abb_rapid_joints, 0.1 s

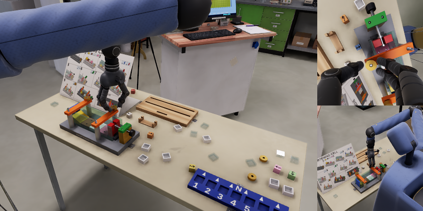R joints 105 47 -116 122 -71 3 10, 625 -246 140, -3 3 -100, -89 46 4, 32, tips 0 -28 177, 15 26 178, -15 27 179. Torso joints 786. Base. Camera -103 -865 727, 75 40 -53, 48 -88 2
MoveAbsJ [105.2,47.1,-116.1,122.0,-71.2,2.6,10.4], vmax, fine, tool0;
g_MoveTo 32.4;
Set_thumb [0.0,-28.2,176.7];
Set_index [15.2,26.4,177.8];
Set_middle [-15.2,26.9,178.6];
Set_torso [785.9];
Set_base [0.0,0.0,0.0];

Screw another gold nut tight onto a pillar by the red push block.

MoveAbsJ [106.3,45.8,-117.6,121.7,-70.9,3.3,-13.0], vmax, fine, tool0;
g_MoveTo 32.3;
Set_thumb [0.0,-27.7,176.7];
Set_index [15.2,26.3,177.7];
Set_middle [-15.2,26.5,178.6];
Set_torso [784.8];
